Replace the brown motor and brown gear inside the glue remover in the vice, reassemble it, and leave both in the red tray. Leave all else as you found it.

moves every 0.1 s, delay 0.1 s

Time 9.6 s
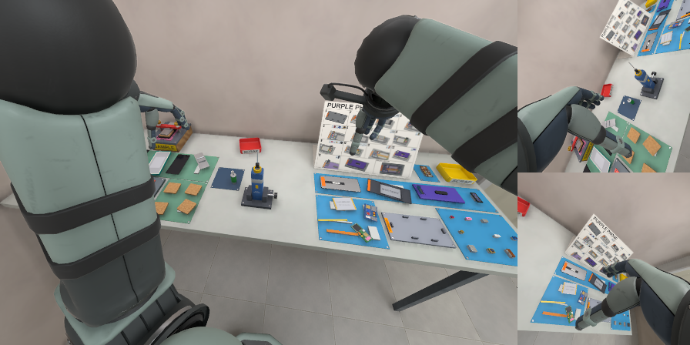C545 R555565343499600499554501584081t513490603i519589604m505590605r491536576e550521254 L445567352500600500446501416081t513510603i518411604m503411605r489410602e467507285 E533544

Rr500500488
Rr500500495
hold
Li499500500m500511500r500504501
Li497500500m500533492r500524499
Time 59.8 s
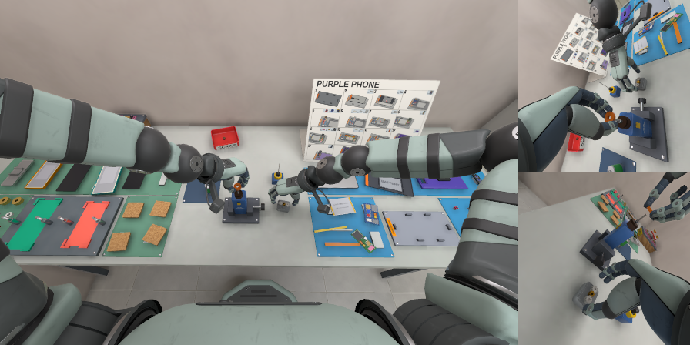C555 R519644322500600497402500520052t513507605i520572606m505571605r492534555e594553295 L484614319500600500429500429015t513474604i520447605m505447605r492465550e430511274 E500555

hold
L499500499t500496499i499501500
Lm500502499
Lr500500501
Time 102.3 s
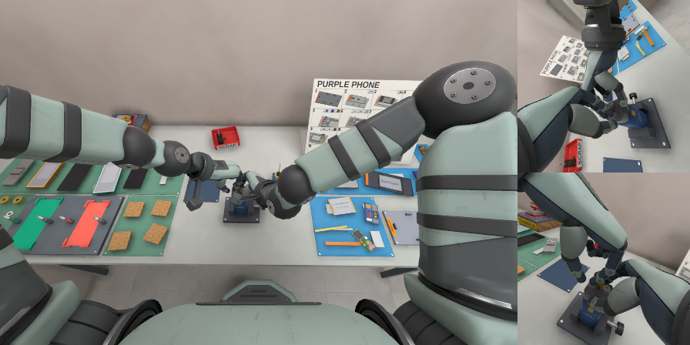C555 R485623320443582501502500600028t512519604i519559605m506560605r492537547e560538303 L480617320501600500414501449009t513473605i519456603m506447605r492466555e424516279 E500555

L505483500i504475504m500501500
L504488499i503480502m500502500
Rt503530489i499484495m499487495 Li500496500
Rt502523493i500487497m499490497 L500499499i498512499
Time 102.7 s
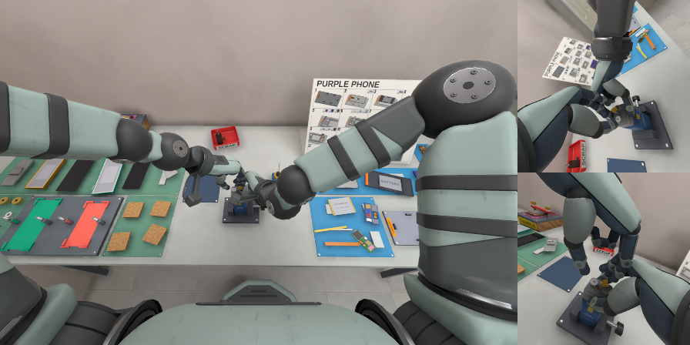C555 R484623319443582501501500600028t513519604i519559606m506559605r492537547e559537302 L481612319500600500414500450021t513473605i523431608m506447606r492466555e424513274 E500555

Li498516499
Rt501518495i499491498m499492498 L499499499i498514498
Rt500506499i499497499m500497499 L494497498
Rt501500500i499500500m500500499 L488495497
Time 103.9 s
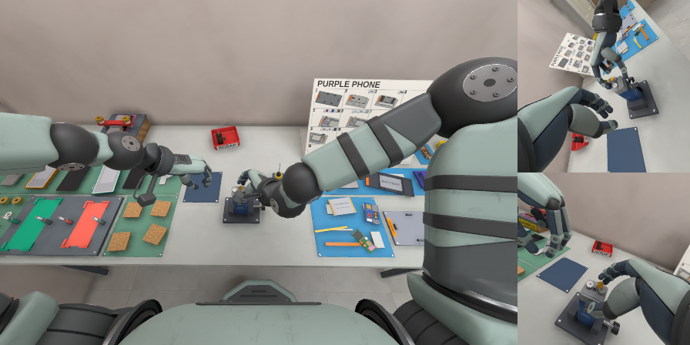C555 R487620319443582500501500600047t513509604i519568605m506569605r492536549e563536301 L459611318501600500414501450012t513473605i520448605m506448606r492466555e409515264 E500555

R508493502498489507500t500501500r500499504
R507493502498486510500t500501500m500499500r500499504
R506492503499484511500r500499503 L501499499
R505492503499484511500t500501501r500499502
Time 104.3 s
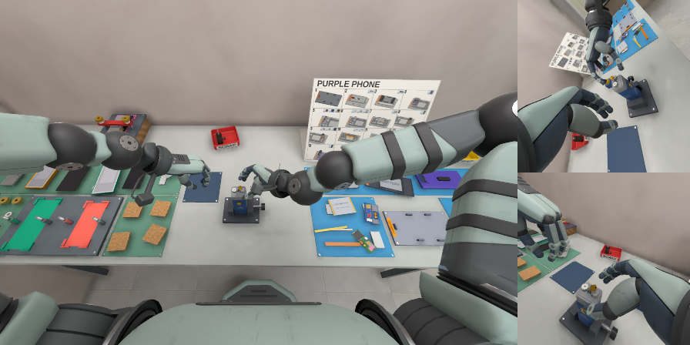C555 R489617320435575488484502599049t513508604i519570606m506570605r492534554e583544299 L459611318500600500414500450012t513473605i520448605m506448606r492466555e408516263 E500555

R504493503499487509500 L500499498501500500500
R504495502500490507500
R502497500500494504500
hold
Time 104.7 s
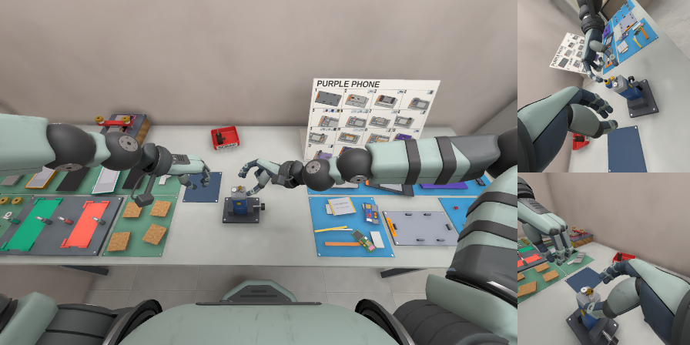C555 R491614321430567475466500594048t512509605i519570606m506570605r492534555e596554295 L459611318500600501414501450012t513473605i520448605m506448606r492466555e408515263 E500555

R500500499
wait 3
R500500499
R499500499
hold
hold
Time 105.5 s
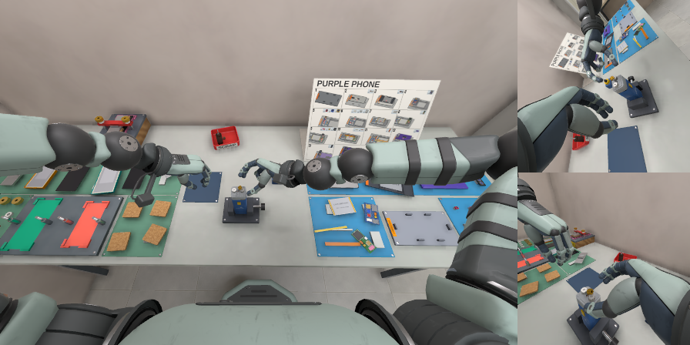C555 R491614321430566474466500594048t513509605i519570606m506570605r492534555e596555294 L459611318500600501414500450012t513473605i520448605m506448606r492466555e408515263 E500555

hold
Rt500499500i500501500m500499500
Rt500495500i499506500m499491498
Rt500488500i496513500m499475484
Rt500483499i494517499m499470468
Rt500484498i494513498m500477464
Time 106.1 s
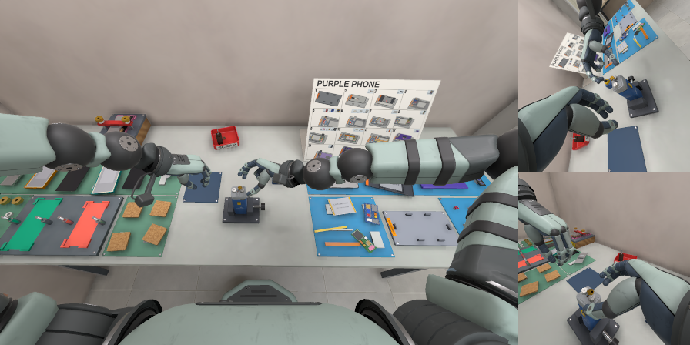C555 R491614321430566474466500594050t512505605i518576606m505560602r492534555e596555294 L459611318500600501414500450012t513473605i520448605m506448606r492466555e408515263 E500555

Ri497507498m500491473
Rm501497487
Rm501499495
Rm501499498
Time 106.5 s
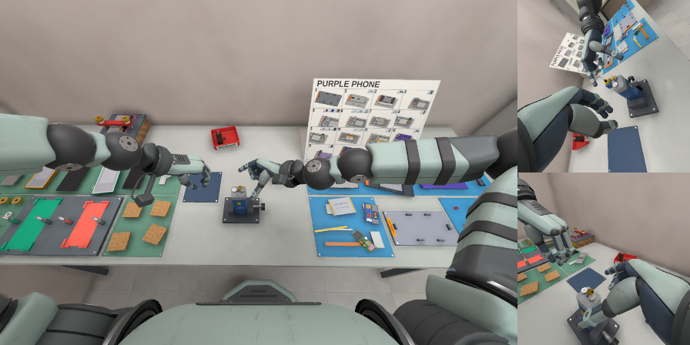C555 R491614321430566474466500594060t512490603i513589604m505537565r492534555e596555294 L459611318500600501414500450012t513473605i520448605m506448606r492466555e408515263 E500555

hold
Rm500500499
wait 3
R500500498t500501500i499498501
R498502498t500504501i499491499
R496504497t500507501i499487495
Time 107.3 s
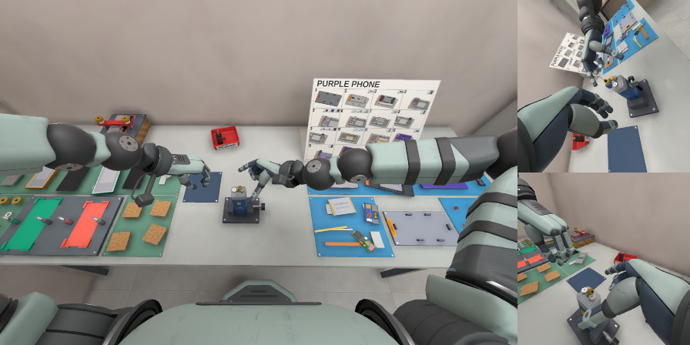C555 R490614321430566474466500594060t512490603i513588604m505536563r492534555e596555294 L459611318500600501414500450012t513473605i520448605m506448606r492466555e408515263 E500555

R495505497t500509499i500487491
R495504498t500510494i500490488
R496504498500500499500t500511489i501491491
R496504497t500511488i501490495
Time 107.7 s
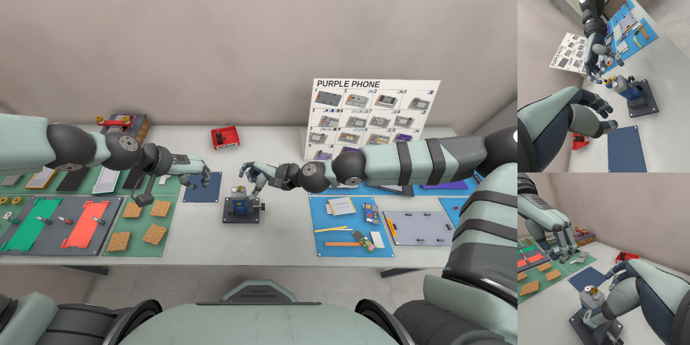C555 R488616320430566474466500594040t513501601i513571594m505536563r492534555e594556296 L459611318500600501414500450012t513473605i520448605m506448606r492466555e408515263 E500555

Rt500511491i501490499
Rt501511495i501490500
R500500499t501510498i501490500
Rt502510500i501495500
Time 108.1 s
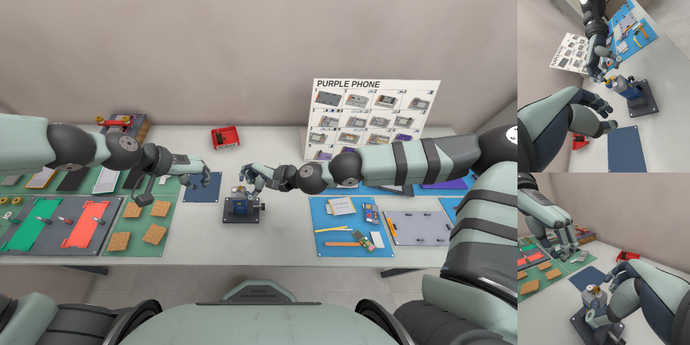C555 R487617320430567474466500594021t513514591i514559592m505536563r492534555e593556297 L459611318500600501414500450012t513473605i520448605m506448606r492466555e408515263 E500555

Rt501509500i500496500
Ri500498500
Rt500499500i501497499
Rt500502498i502491496m500500498r500500498
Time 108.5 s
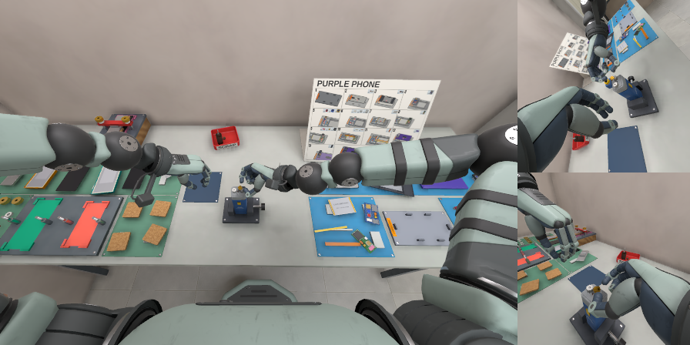C555 R487617320430567474466500594008t514524591i515554592m505536563r492534555e593556297 L459611318500600501414500450012t513473605i520448605m506448606r492466555e408515263 E500555

Rt500498500i500499500m499500500r500500501
Rt500503500m499500500r500500501
R499501498500499501500t500501500i499502501m500501500r500500501
R497503498t500502500i499502501m500500501
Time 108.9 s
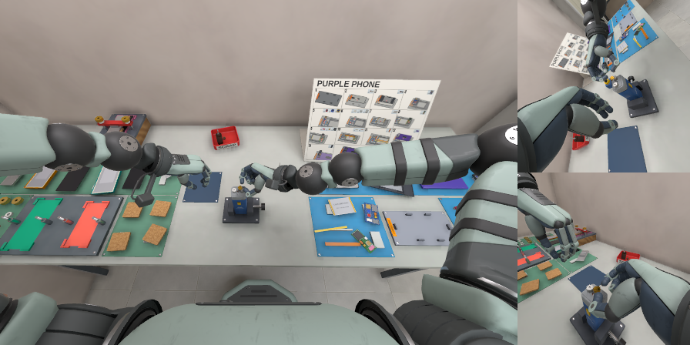C555 R487617320430567474465500594007t514524590i515552591m505536562r492534556e593556297 L459611318500600501414500450012t513473605i520448605m506448606r492466555e408515263 E500555

R496503498
R496503497m500500501
R497503497i500501500
R497503497
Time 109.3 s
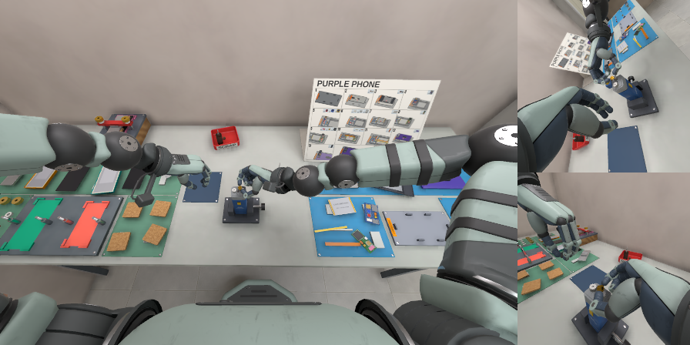C555 R486619319430566473465500594006t514525590i515553592m505537563r492534555e592557298 L459611318500600501414500450012t513473605i520448605m506448606r492466555e408515263 E500555

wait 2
Rt500501500i500499500
Rt500504500i500495500
hold
Ri501495500
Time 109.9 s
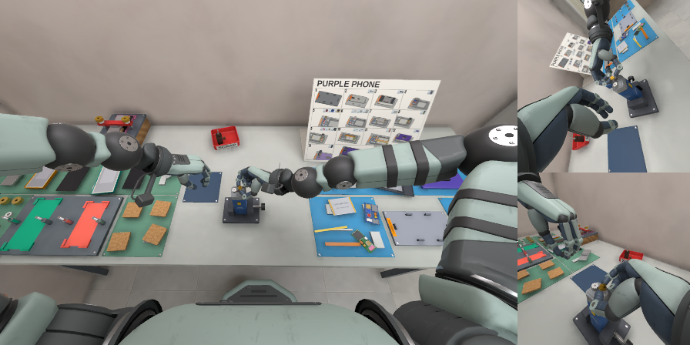C555 R485620319430566473465500594005t514526590i515552592m505537563r492534555e591558299 L459611318500600501414500450012t513473605i520448605m506448606r492466555e408515263 E500555

Rt500503500i500500499
hold
Rt500502500
Rt500499500i500499500
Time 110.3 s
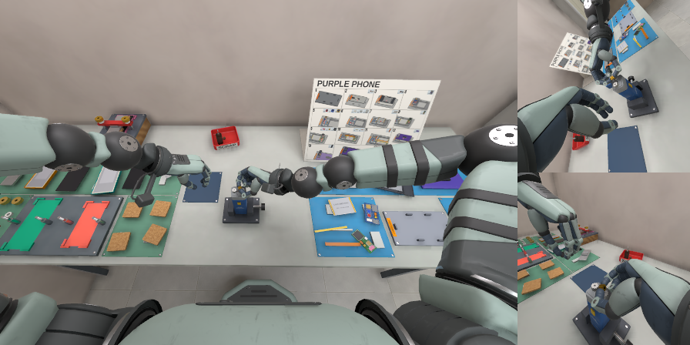C555 R485620319430566473465500594001t514530590i515551591m505537563r492534555e591558299 L459611318500600501414500450012t513473605i520448605m506448606r492466555e408515263 E500555

Rt500501499i500496499m500500498r500500499
Rt501502498i501495498m500500497r500500497
hold
R501499499t501503499m500500497
R503497499t500503499m500500497r500500498
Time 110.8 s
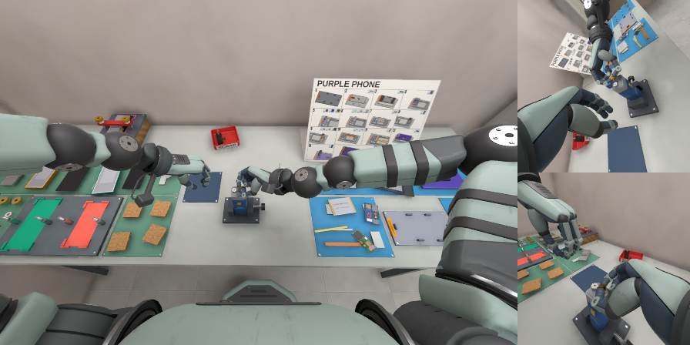C555 R485620319430566473465500594000t515531590i515549591m505537560r492534553e591558299 L459611318500600501414501450012t513473605i520448605m506448606r492466555e408515263 E500555

R503494500i500497499r500500498
R502491500i501496499m500500497r500500498
R501492500i501495498r500500498
Rm500500497
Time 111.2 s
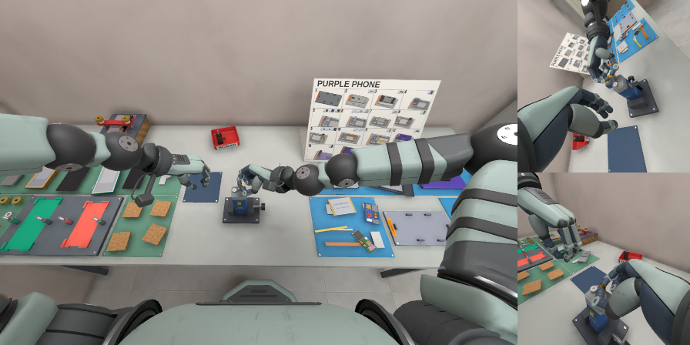C555 R486618319430566474465500594000t515531590i516549592m505537557r492534551e592557298 L459611318500600501414501450012t513473605i520448605m506448606r492466555e408515263 E500555

hold
Rr500501499
hold
R500499499502497497500
R500498498506495494500
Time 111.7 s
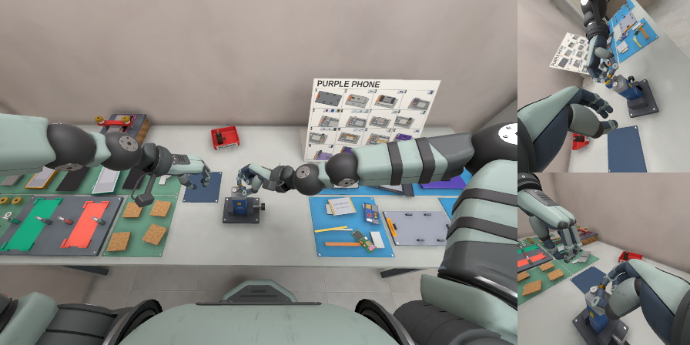C555 R485617319430567473464500593000t515531590i516548592m505537554r492535549e591556298 L459611318500600501414500450012t513473605i520448605m506448606r492466555e408515263 E500555

R499498499509493492500m500501500r500501499
R499498499510491491500
R499498499511490489500e490488502
R499498499511490489500
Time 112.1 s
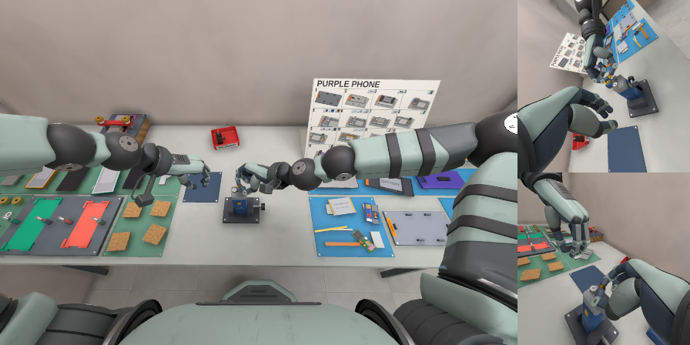C555 R485617319443578475453493588000t515531590i516548592m505538554r492535548e588551299 L459611318500600501414500450012t513473605i520448605m506448606r492466555e408515263 E500555

R499498500511490489500
R499498499511490489500
R498498498511490490500
R499499498511490490500
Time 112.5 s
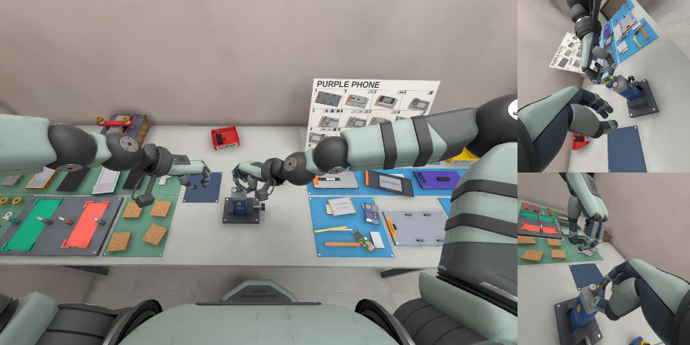C555 R485617319460590482438488578000t515531590i516548592m505538554r492536548e583545299 L459611318500600501414500450012t513473605i520448605m506448606r492466555e408516263 E500555

R499499499511490489500
R499498499512490489500
R499498498511490490500
R499499498511490489500
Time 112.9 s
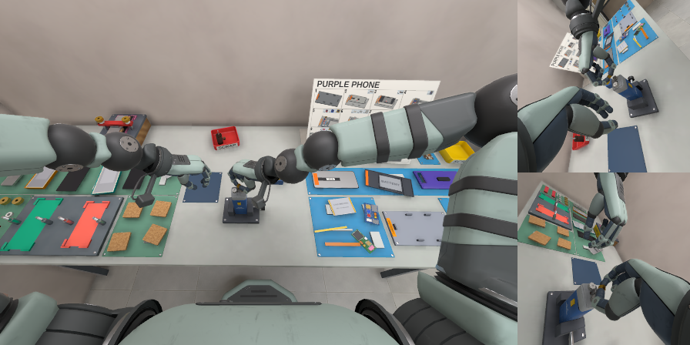C555 R485617319477597494425487565000t515531590i516548592m505538554r492536548e576539299 L459611318500600501414500450012t513473605i520448605m506448606r492466555e408516263 E500555

R499499499511490489500
R499500498511490489500
R499500498511490490500
R499500498511490490500
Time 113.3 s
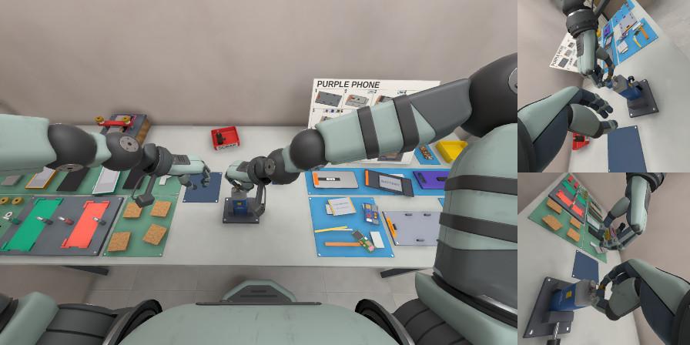C555 R485618320494599508414490550000t515531590i516548592m505538554r492536548e569533297 L459611318500600501414501450012t513473605i520448605m506448606r492466555e408516263 E500555

R500500498509492491500
R500499498507494493500
R501499498504496497500
hold
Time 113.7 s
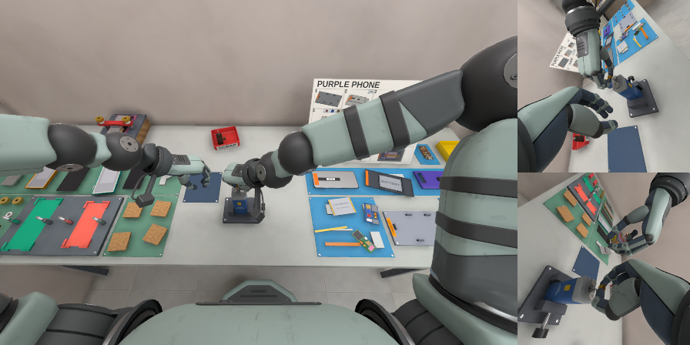C555 R485618320504598521408495539000t515531590i516548592m505538554r492536548e562528296 L459611318500600501414501450012t513473605i520448605m506448606r492466555e409516264 E500555

R501500499500500500500
hold
hold
R501500499
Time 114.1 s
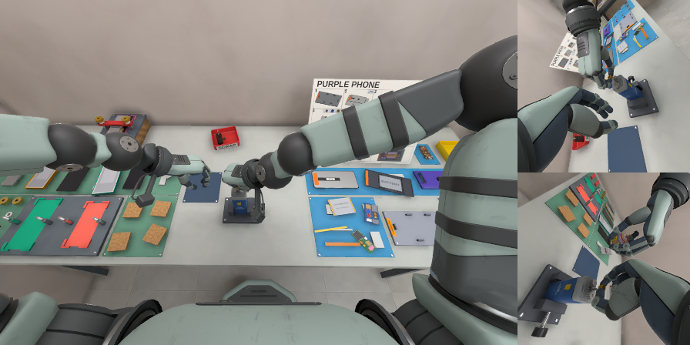C555 R485618320504598521408495539000t515531590i516548592m505538554r492536548e562528296 L459611318500600501414501450012t513473605i520448605m506448606r492466555e408516263 E500555

R501502499
R502503499
R501503499
R501502498
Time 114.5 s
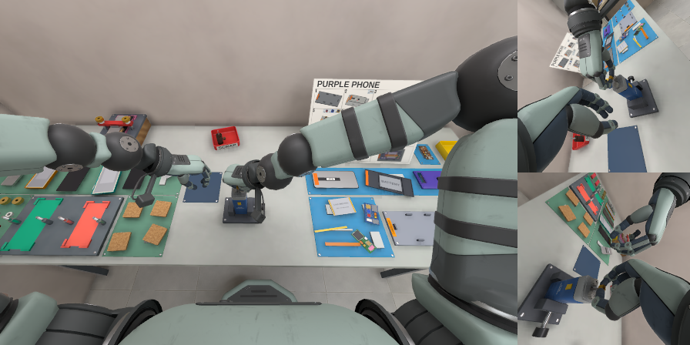C555 R485619320504598521408495539000t515531590i516548592m505538554r492536548e562529296 L459611318500600501414501450012t513473605i520448605m506448606r492466555e408516264 E500555

hold
hold
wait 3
R501499500
R502498500
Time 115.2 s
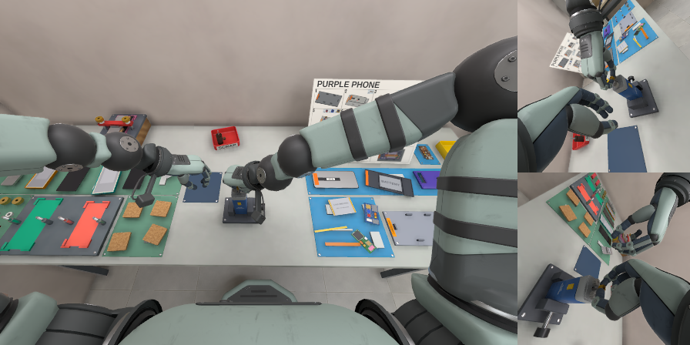C555 R485619319504598521408495539000t515531590i516548592m505538554r492536548e561529296 L459611318500600501414501450012t513473605i520448605m506448606r492466555e408516263 E500555

hold
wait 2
R500500498
R500501498
R500501498
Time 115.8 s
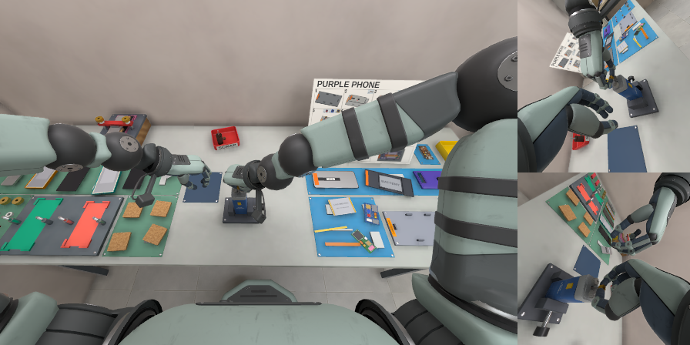C555 R485619320504598521408495539000t515531590i516548592m505538554r492536548e562529296 L459611318500600501414501450012t513473605i520448605m506448606r492466555e408516263 E500555

hold
hold
hold
R501500499
R501501499
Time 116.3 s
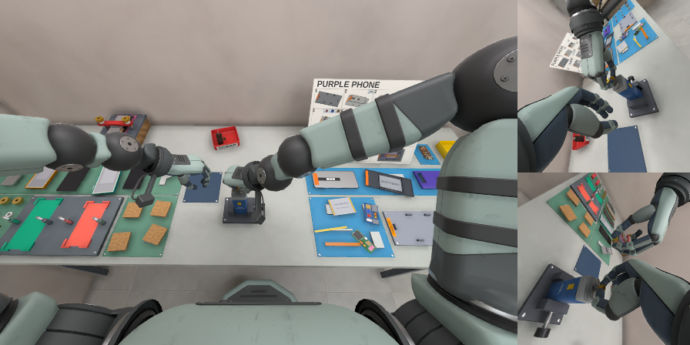C555 R485619319504598521408495539000t515531590i516548592m505538554r492536548e561529296 L459611318500600501414501450012t513473605i520448605m506448606r492466555e408516263 E500555

R501501499
R501501499
R501501499t501502500i501495497
hold
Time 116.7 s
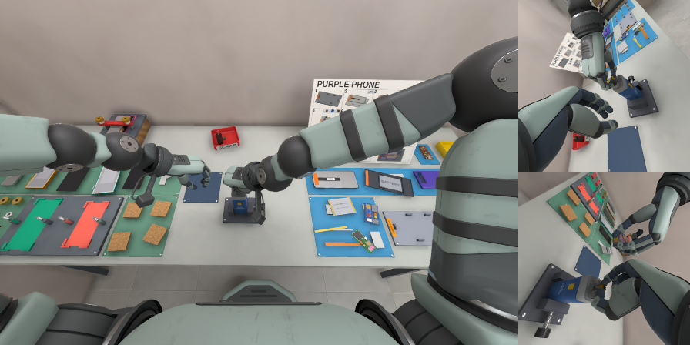C555 R485620319504598521408495539000t515531590i516548592m505538554r492536548e561530297 L459611318500600501414501450012t513473605i520448605m506448606r492466555e408516264 E500555

hold
R501500499
R501501500
hold
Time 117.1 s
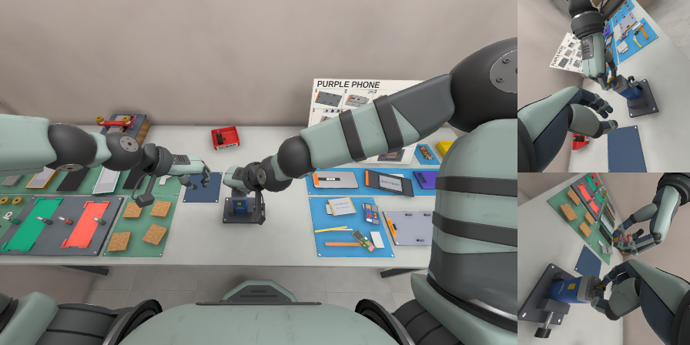C555 R485620319504598521408495539000t515530591i516547591m505538554r492536548e561530297 L459611318500600501414501450012t513473605i520448605m506448606r492466555e408516263 E500555

hold
R500500499
R500501499
Rt500504498i500497498
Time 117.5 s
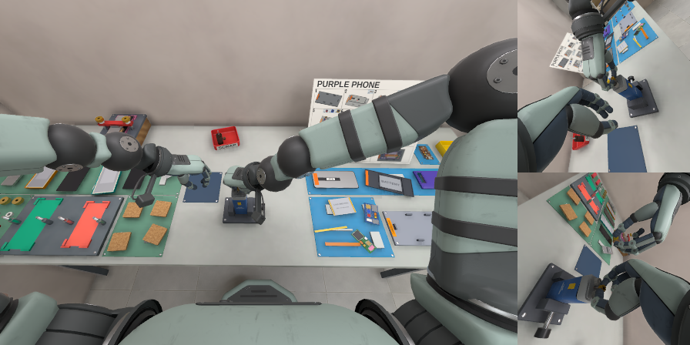C555 R485621320504598521408495539000t515530591i516547591m505538554r492536548e561530297 L459611318500600501414501450012t513473605i520448605m506448606r492466555e408516264 E500555

hold
hold
hold
R500500498
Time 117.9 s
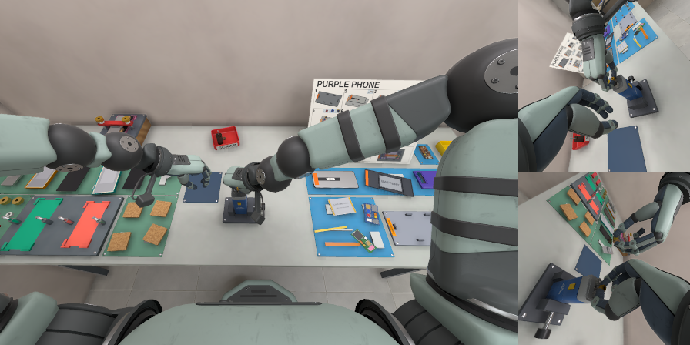C555 R485621320504598521408495539000t515530590i516547590m505538554r492536548e561530297 L459611318500600501414501450012t513473605i520448605m506448606r492466555e408516264 E500555

hold
R499500498
hold
hold
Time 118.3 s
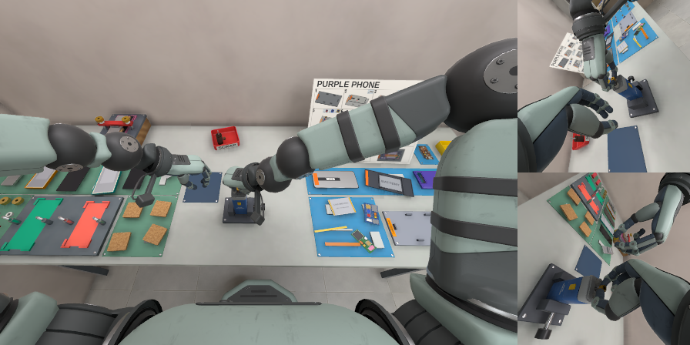C555 R485621319504598521408495539000t514530590i516547590m505538554r492536548e560530297 L459611318500600501414500450012t513473605i520448605m506448606r492466555e408516264 E500555

hold
hold
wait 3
Rt501504499i500497499
hold
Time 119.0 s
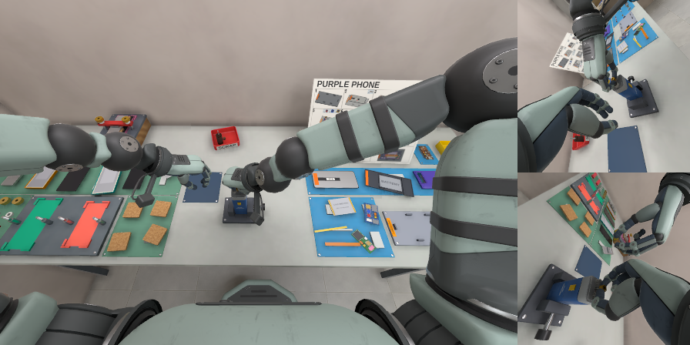C555 R484621319504598521408495539000t514530590i516547590m505538554r492536548e560530297 L459611318500600501414501450012t513473605i520448605m506448606r492466555e408516263 E500555

hold
Rt501502499i500499499
Rt500500499i500500499
Rt500499500i500501500
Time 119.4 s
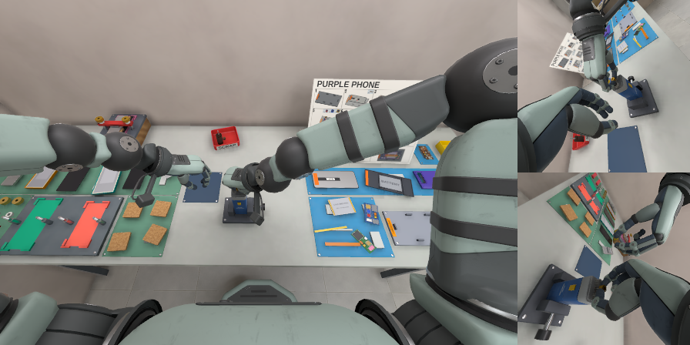C555 R484621319504598521408495539000t514530590i515548591m505538554r492536548e560530297 L459611318500600501414501450012t513473605i520448605m506448606r492466555e408516263 E500555

Rt500499500
Rt500499500i500501500
Rt500498500i500502500
Rt500494500i499506500
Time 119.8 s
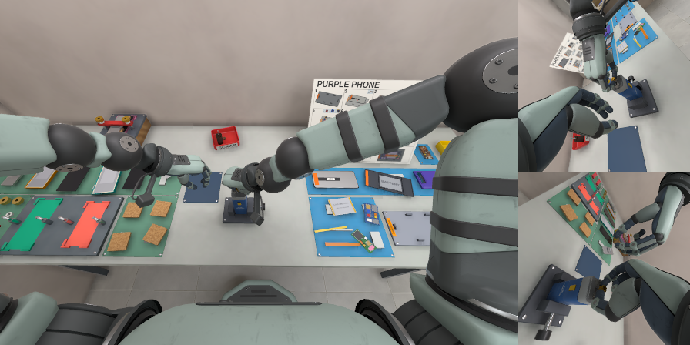C555 R484621319504598521408495539002t514529590i515549591m505538554r492536548e560530297 L459611318500600501414501450012t513473605i520448605m506448606r492466555e408516264 E500555

Rt500493501i499507501m500499504r500499503
Rt500493501i499507501m500499506r500499505
Rt500495501i499503501m500499506
Ri499502501m500500504r500499504
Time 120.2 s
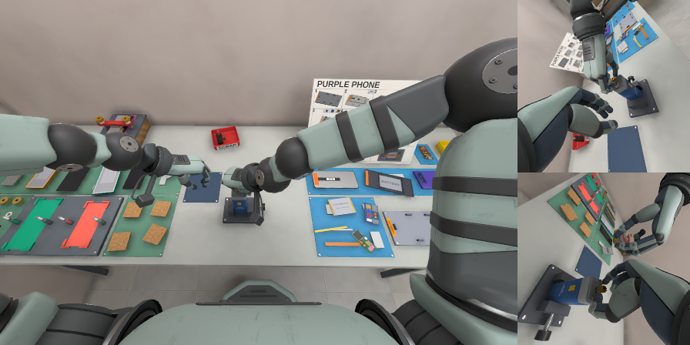C555 R484621319504598521408495539011t514522590i515556591m505537559r492534551e560530297 L459611318500600501414501450012t513473605i520448605m506448606r492466555e408516264 E500555

Rm500500503r500499503
Rt501499500i500501501
hold
Rt501500500
